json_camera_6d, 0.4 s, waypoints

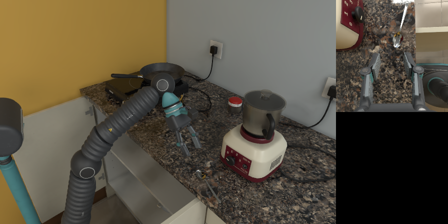R 80 121 864, 41 90 12, -75 41 -51, 45. Camera 1561, 1 -84 -54
{"arm": {"position": [0.080, 0.121, 0.864], "rotation": [0.515, -0.121, -0.849, -0.751, 0.414, -0.515], "gripper": 0.045}}

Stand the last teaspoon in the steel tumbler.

{"arm": {"position": [0.100, 0.181, 0.841], "rotation": [0.384, 0.000, -0.923, -0.898, 0.231, -0.374], "gripper": 0.045}}
